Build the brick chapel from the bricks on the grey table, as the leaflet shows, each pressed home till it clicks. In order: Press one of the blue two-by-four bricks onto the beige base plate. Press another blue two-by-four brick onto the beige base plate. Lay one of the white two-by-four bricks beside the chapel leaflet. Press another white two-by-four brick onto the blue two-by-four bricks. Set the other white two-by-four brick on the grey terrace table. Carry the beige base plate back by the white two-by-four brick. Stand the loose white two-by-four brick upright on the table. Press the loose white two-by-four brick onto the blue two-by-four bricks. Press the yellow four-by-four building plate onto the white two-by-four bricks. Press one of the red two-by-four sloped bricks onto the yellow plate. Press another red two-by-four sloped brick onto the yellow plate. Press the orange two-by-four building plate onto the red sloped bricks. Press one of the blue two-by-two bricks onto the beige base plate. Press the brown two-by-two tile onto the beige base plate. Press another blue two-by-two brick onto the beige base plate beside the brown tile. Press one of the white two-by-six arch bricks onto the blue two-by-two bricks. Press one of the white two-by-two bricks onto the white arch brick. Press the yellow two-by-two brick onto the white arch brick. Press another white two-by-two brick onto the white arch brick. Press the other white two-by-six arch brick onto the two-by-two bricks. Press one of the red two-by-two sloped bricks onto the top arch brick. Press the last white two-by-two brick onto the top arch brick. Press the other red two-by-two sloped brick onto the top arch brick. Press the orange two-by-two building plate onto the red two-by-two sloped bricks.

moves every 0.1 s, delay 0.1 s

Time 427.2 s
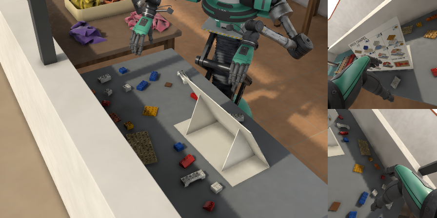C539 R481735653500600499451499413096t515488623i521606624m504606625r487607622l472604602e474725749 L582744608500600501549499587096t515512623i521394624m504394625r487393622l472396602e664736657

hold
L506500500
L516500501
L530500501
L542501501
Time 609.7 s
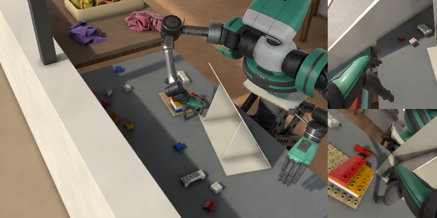C539 R536794599502600501590498543043t515509624i515590625m506544574r490541566l479539560e511715660 L616762485501600500572499570096t515512623i521394624m504394625r487393622l472396602e703754527

R481504484i500490500
R482503484i500497500
R482503485i500502500
R483503484t498496500e501499482
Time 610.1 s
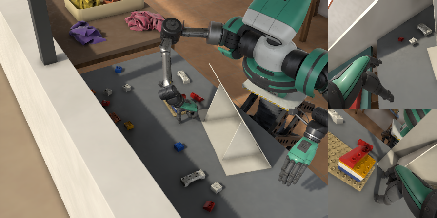C539 R529794593501600500591499542035t516512624i515581625m506544574r490541566l479539560e511716655 L616762485501600500572499570096t515512623i521394624m504394625r487393622l472396602e703754527

R484503486
R486503487t498495500
R489502489t498494501
R492502491t498494501
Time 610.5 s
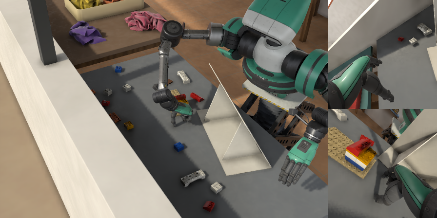C539 R523794587500600500591500542037t516512624i515584625m506544574r490541566l479539560e512716648 L616762485501600500572499570096t515512623i521394624m504394625r487393622l472396602e703754527

R494503495
R496503497
hold
hold
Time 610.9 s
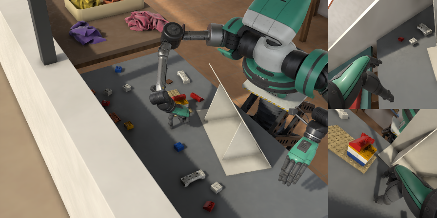C539 R521794584500600500591500542040t515509625i515584625m506544574r490541566l479539560e512716646 L616762485501600500572499570096t515512623i521394624m504394625r487393622l472396602e703754527

Rt499498499
hold
R500501500 L500499500
R500492500 L500491500
R500479500500499500500t500499500 L500480500
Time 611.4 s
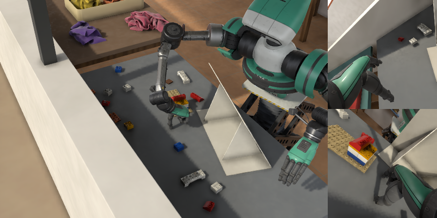C539 R521794584500600500591500542042t514507624i515584625m506544574r490541566l479539560e512717645 L616762485501600501572499570096t515512623i521394624m504394625r487393622l472396602e703754527

R499463500500495500500t501502500 L500466501
R498454500500488500500 L501455501
R497456500500478500500 L503446501500498500500
R495465499501469500500 L507441501500497500500
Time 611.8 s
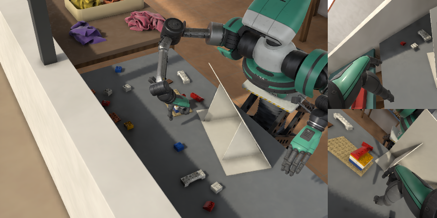C539 R520779584500600500585500552041t515508624i515584625m506544574r490541566l479539560e513711646 L616747485501600500572499570096t515512623i521394624m504394625r487393622l472396602e703745522

R494475499501464500500e507486480 L514440502500494500500
R494480499500463500500e507486483 L521442503500490501500
R495484500500463500500e508482487 L530447505500485501500
R495486500500463500500e509481490 L536453506500481501500
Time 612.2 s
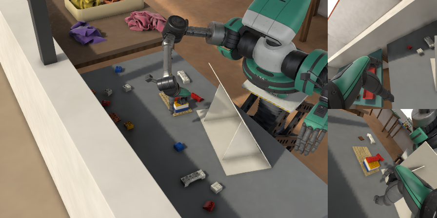C539 R518768584500600500550500587040t515509624i515584625m506544574r490541566l479539560e515705641 L623723486501600500563499577096t515512623i521394624m504394625r487393622l472396602e708721522

R494488499500464500500e510478492 L538462505500480500500
R494489499500465500500e510477497 L535471505501482500500
R495491500500468500500 L528480504501487500500
R496493500500472500500 L520488503500491499500
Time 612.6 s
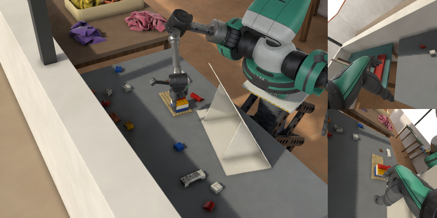C539 R515763583500600500501500600040t515509624i515584625m506544574r490541566l479539560e519697638 L637707488500600501541499591096t515512623i521394624m504394625r487393622l472396602e710714525

R497495500500480500500 L510495501500495499500
R497497499500487500500
R499499500500493500500
hold
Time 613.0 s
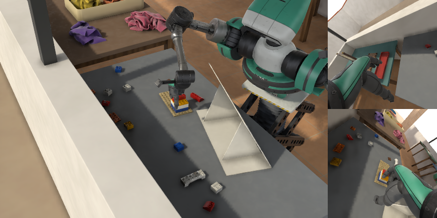C539 R514761583500600500475500597040t515509624i515584625m506544574r490541566l479539560e520694639 L641705488500600501535499594096t515512623i521394624m504394625r487393622l472396602e711714525

hold
hold
B499498500
B498492501
B496484502
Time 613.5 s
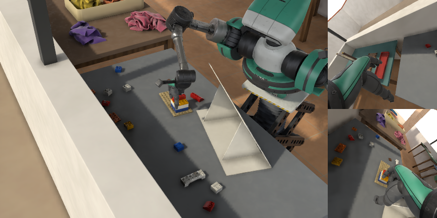C539 R514761583500600500474500596040t515509624i515584625m506544574r490541566l479539560e520694640 L641705488500600501536499593096t515512623i521394624m504394625r487393622l472396602e711713526

B494475502
B491466503
B489458504
B487452505
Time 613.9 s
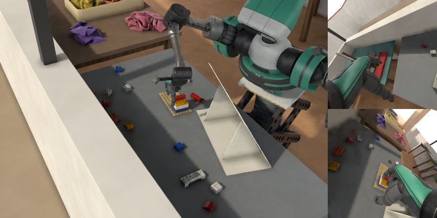C539 R510761591500600500473500596040t515509624i515584625m506544574r490541566l479539560e515694647 L637705496500600501535499594096t515512623i521394624m504394625r487393622l472396602e706713534

B486447505
B486443505
B485441505
B485440505
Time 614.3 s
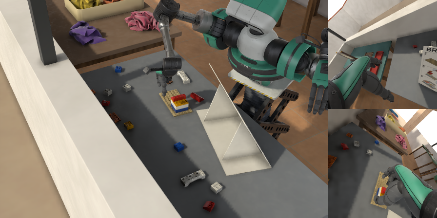C539 R500760608500600500472500596040t515509624i515584625m506544574r490541566l479539560e504694664 L628705516500600501534499594096t515512623i521394624m504394625r487393622l472396602e697713554

B484440506
B485441506
B485444505
B487448504
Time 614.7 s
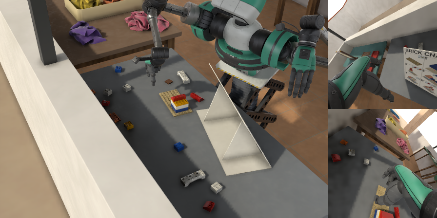C539 R487761628500600500470500596040t515509624i515584625m506544574r490541566l479539560e491694684 L617705538500600501532499595096t515512623i521394624m504394625r487393622l472396602e686713577

R500501499 B488454504
B490461504
B492469503
B494477502
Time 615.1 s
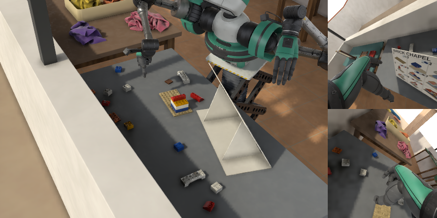C539 R477761644501600499469501595040t515509624i515584625m506544574r490541566l479539560e480694700 L608705555501600501531499595096t515512623i521394624m504394625r487393622l472396602e676713595

B496485501
hold
hold
hold
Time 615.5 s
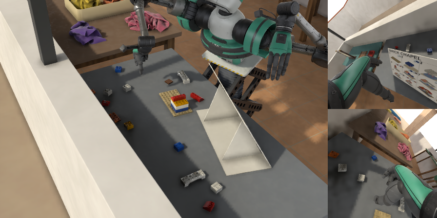C539 R473761650501600499469501595040t515509624i515584625m506544574r490541566l479539560e476694705 L605705561501600501531499595096t515512623i521394624m504394625r487393622l472396602e673713601

hold
hold
hold
hold
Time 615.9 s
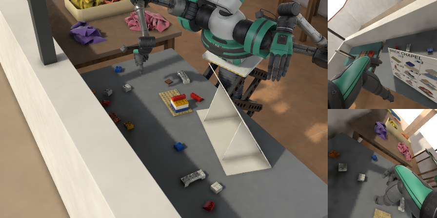C539 R474761649500600500469500595040t515509624i515584625m506544574r490541566l479539560e476694705 L605705560500600501531499595096t515512623i521394624m504394625r487393622l472396602e673713601

hold
hold
R500505500e494513501 L499505500
R500514500e489529500 L498513499e497513497
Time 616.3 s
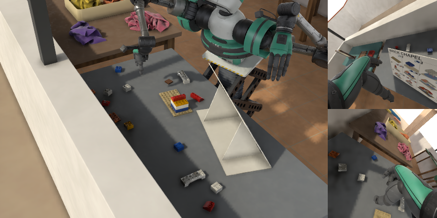C539 R474761649500600500469500595040t515509624i515584625m506544574r490541566l479539560e476694705 L605705560500600501531499595096t515512623i521394624m504394625r487393622l472396602e673713601

R499524499501500499500e488534499 L498522498501500499500e494524494
R498526499e490530498 L499526498e493531492
R499519499500500500500e493521500 L500521499e493529492
R501509501499500501500e496511502 L503511503499500501500e496520495
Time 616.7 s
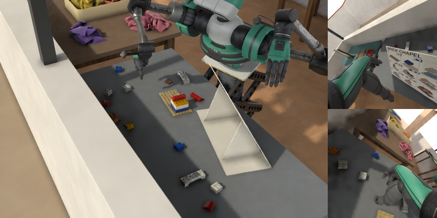C539 R473769649501600501469500595040t515509624i515584625m506544574r490541566l479539560e472706705 L604713560501600502531498595096t515512623i521394624m504394625r487393622l472396602e671723599

R502501502 L504502504e498509498
hold
L500501501
L499502500
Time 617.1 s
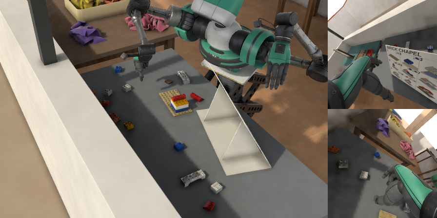C539 R474770649500600500469501595040t515509624i515584625m506544574r490541566l479539560e471708705 L605715561500600501531499595096t515512623i521394624m504394625r487393622l472396602e669727597

R500502500
R503501499500498500500t500502500i500499500
R511499496499492501500e506489496
R520497492498485502500e513478492
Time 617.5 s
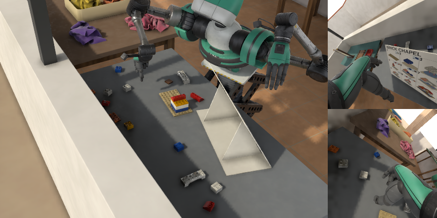C539 R474771649500600500468500595040t515509624i515584625m506544574r490541566l479539560e471709705 L605715561501600501531499595096t515512623i521394624m504394625r487393622l472396602e669728597

R527495488498478502500e517472492
R532495486498472502500e515479491
R534495484497467501500e512485493
R536495484497464500500
